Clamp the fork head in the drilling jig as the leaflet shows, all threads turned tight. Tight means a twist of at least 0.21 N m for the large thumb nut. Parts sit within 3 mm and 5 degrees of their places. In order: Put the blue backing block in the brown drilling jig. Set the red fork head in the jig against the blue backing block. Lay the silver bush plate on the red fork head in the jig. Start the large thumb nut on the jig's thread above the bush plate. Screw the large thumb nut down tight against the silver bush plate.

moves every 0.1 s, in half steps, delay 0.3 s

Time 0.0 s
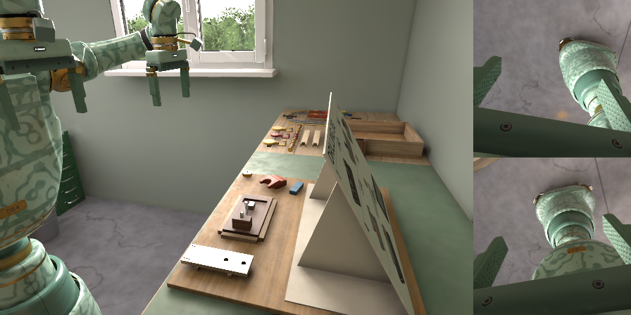C523 R422535377499600500452499412110e383473316 L461541449499600500452500412110e435504515

hold
B501500500
B505502500
R500500500 L500500500 B510504500
B515505500
B519506500
B523507500
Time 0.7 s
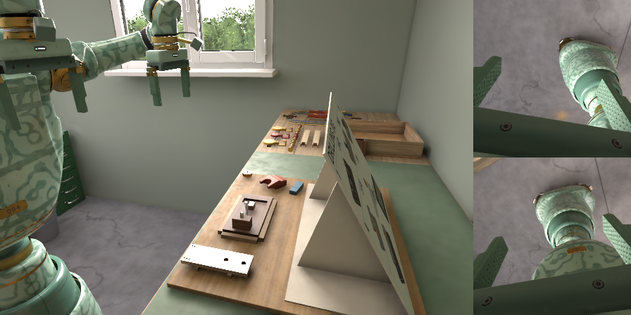C523 R423535377500600500452499412110e384473316 L462541449500600500452500412110e436504515

B525508500
B526509500
B526509500
L498498500 B526509500
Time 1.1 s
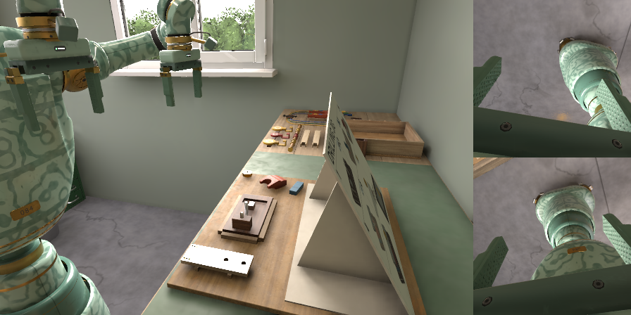C523 R433535375499600500452499412110e392473315 L471541447499600500452500412110e444504514

B525508500
B522508500
B518506500
B515505500
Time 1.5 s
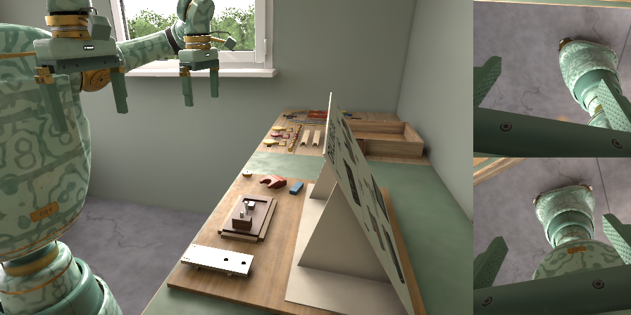C523 R445535373499600500452499412110e404473313 L483541445499600500452500412110e456504512

B510503500
B505502500
hold
hold
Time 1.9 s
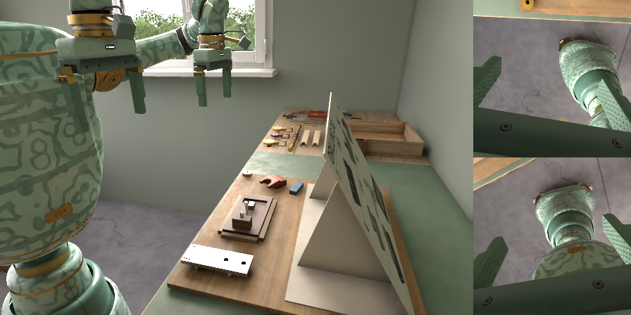C523 R453535372499600500452499412110e413473311 L491541444499600500452500412110e465504510

hold
hold
R489500480 L524516495500500500492
R479500465 L548532490500502500483
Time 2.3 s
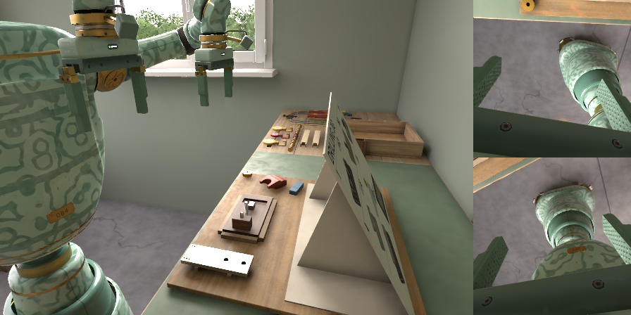C523 R453535372499600500452499412110e414473311 L492541444499600500452500412110e466504510

R478500459 L563544483e527502477
R480500463 L575552481500502498491
R487498479 L579556483500502498500
R496498492 L579556483500502498492
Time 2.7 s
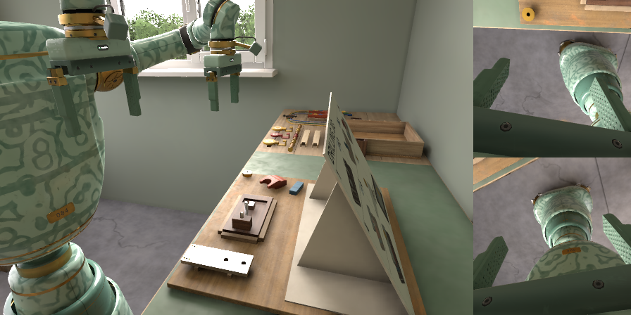C523 R450535367499600500452500412110e412473307 L499546442499600500451500413093e468503508

L581556483500502498500
L581556483500502498500
L579558481
L579558481500502498500
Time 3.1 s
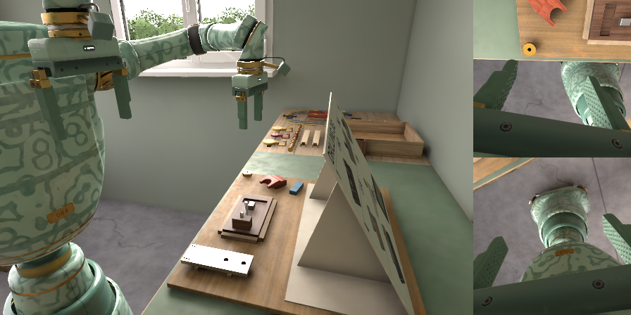C523 R448535363499600500452500412110e408473303 L516558438499600501450500413076e476504500

L577558483
L573558485500502496500
L560552488
L544544490498502498500
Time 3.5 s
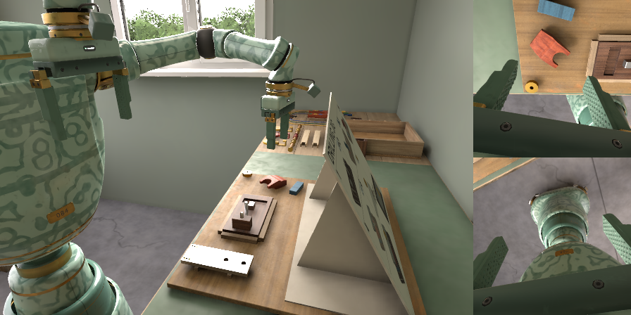C523 R449535363499600500452499412110e408473303 L533571434498600501449500414076e484506489

L522532495498502498500
L506522498
L500510500
hold
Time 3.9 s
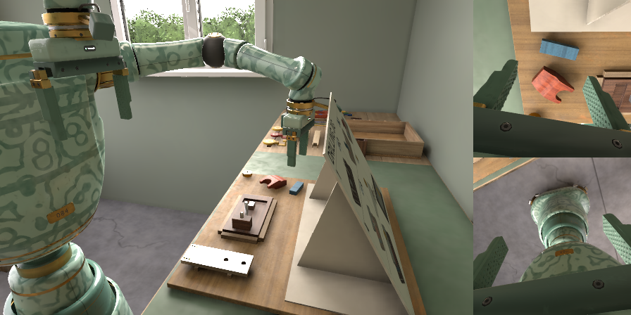C523 R449535363499600500452499412110e408473303 L545582431499600500448499415076e490511478

hold
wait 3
R498498500 L498496500
hold
hold
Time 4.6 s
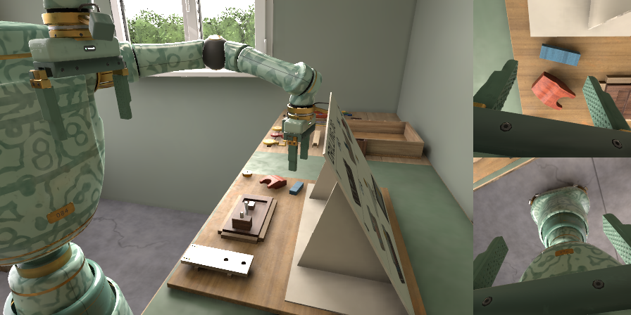C523 R449535363499600500452499412110e408473303 L545584431500600500448500415076e490513477

hold
L496528488
L493558478
L495568484e509524478
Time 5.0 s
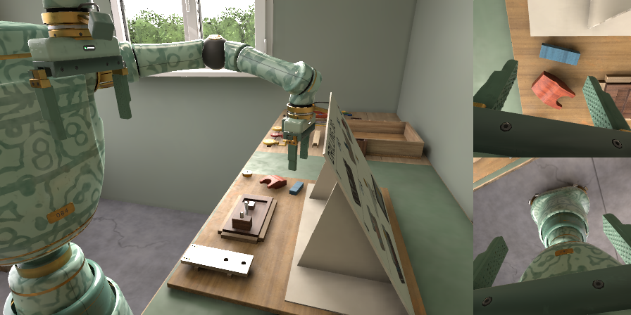C523 R448535363499600500452499412110e408473303 L545584431500600500448500415076e490513477

L500562496
L500544502
L498526500
L498510500
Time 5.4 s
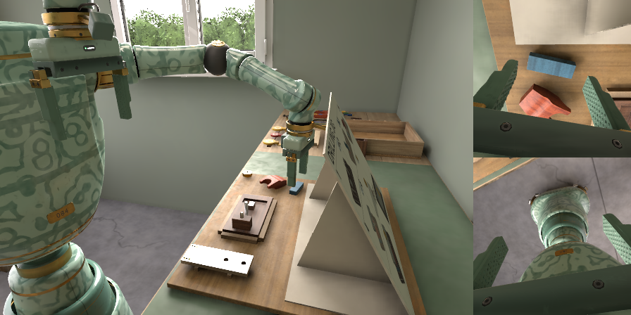C523 R449535363499600500452499412110e408473303 L544596428500600500448500415076e492517474

R498500500 L498502500
hold
hold
L500498500502500500491
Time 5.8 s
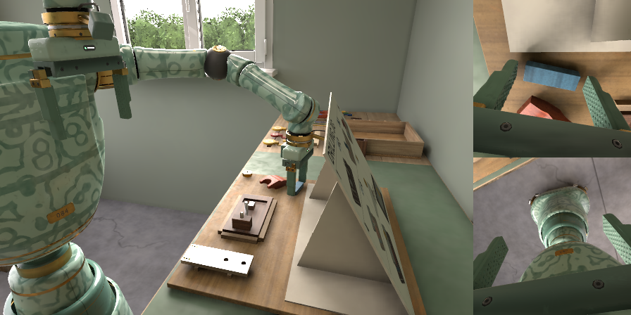C523 R448535363499600500452499412110e408473303 L544601428500600500448500415076e492520473

hold
L500498500500500500491
hold
L498500500500500500491
hold
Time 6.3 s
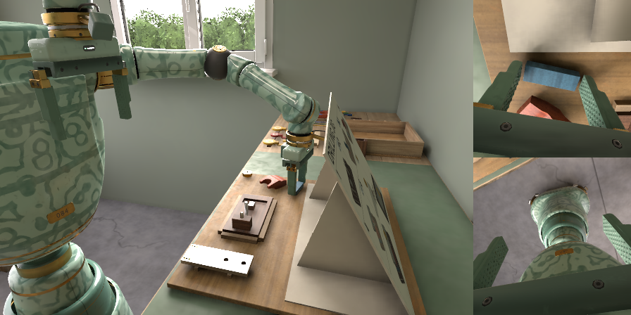C523 R448535363499600500452499412110e408473303 L544601428500600501448500415059e492520472

L496496498
L479480487496500500500
L459466472492504498500
L436466457492516498500
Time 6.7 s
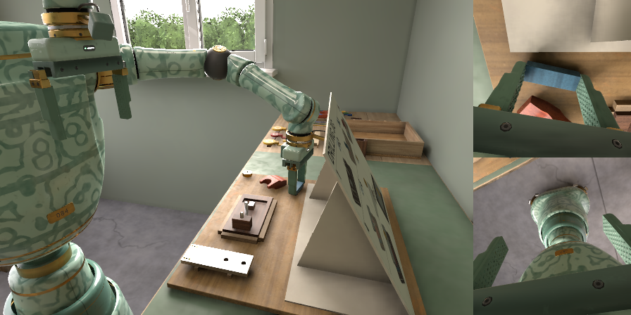C523 R448535363499600500452499412110e408473303 L544601428500600500448500415059e492520472

L420472447492530500500
L411480442492538500500
L413486442490538498500
L426492451490538498500e498494504
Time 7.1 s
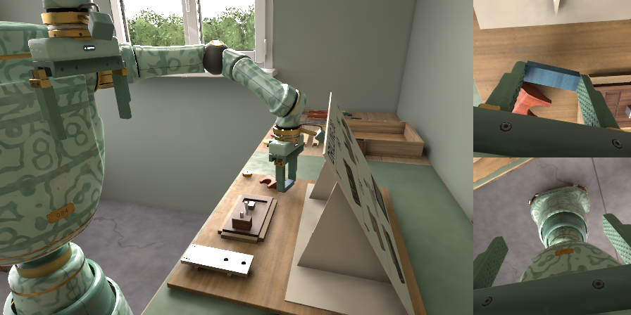C523 R448535363499600500452499412110e408473303 L534595421501600496441497420059e491517477

L442494462492540496500
L467496479496554494500
L488500493500570492500
L500500500500578492500
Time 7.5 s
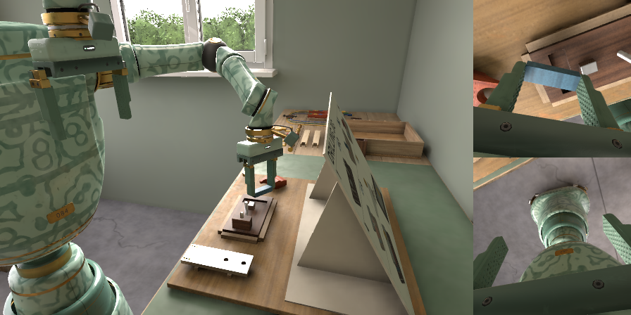C523 R448535363499600500452499412110e408473303 L517592410500599489420494440059e489515480

L500500502500578490500
L500498500502576490500
L500500500502572490500
L500506500500544494500
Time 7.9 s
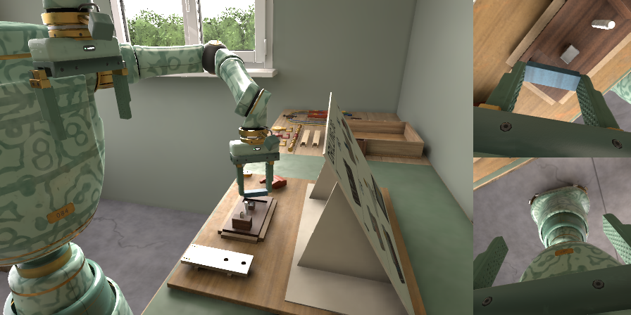C523 R448535363499600500452499412110e408473303 L514592408500599487401498489059e489517481

L498514502500516498500
hold
hold
hold
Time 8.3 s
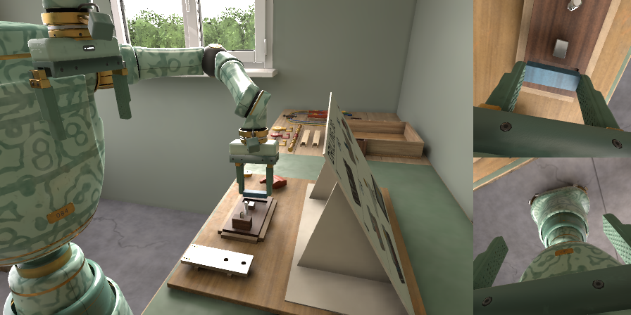C523 R448535363499600500452499412110e408473303 L514593408500599487405504530059e489519481

L498506500
L498512500
L498512500
L498508502
L498504504
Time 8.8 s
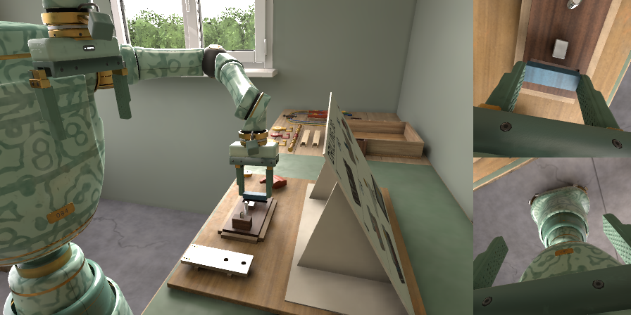C523 R448535363499600500452499412110e408473303 L514595408500599487405504531059e489520481

L496502506
L496504504
L498508502502500500500
L498508500514500501500
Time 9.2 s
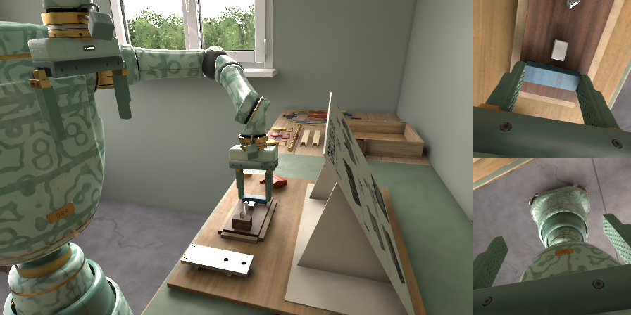C523 R448535363499600500452499412110e408473303 L514597409500599487405504531059e489521481

L500508498524500501500e520486449
L500504498520500499500
hold
hold
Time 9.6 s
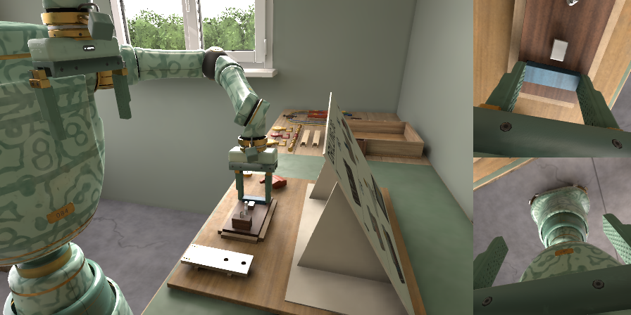C523 R448535363499600500452499412110e408473303 L513598409500600492405502531059e490521479

hold
L500500500500500500515
hold
hold
